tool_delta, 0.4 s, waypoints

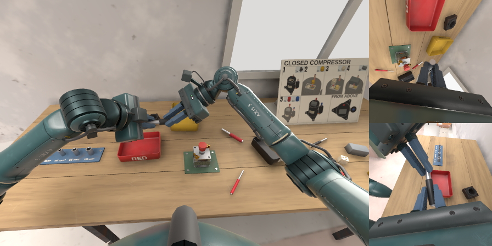R -50 327 376, -79 60 -11, -29 -21 93, 17. L -104 316 352, 36 69 62, -17 -61 78, 12. Base. Head 0 42. Camera 524, 0 67 74, 100 0 0

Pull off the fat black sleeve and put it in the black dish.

R500500500500500500484 L501500500500500500488 B505516500 E503499
